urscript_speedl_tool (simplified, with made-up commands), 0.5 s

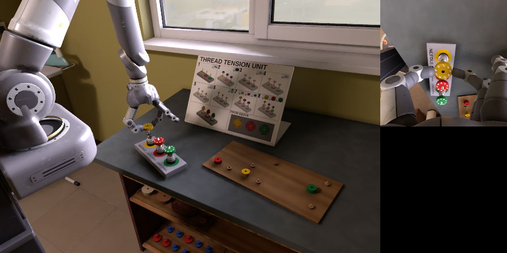R -209 545 927, 0 100 0, 82 0 57, 35, tips 0 -31 158, 30 111 167, 0 27 160, -30 111 168. Camera 1406, -5 51 86, 100 9 0

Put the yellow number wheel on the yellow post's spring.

speedl(in_tool([0.000, 0.000, 0.019, 0.00, 0.00, 0.00]), a=5)
rq_move(221)
set_thumb([0.000, 0.000, 0.000])
set_index([0.000, 0.000, 0.000])
set_middle([0.000, 0.000, 0.000])
set_ring([0.000, 0.000, 0.000])
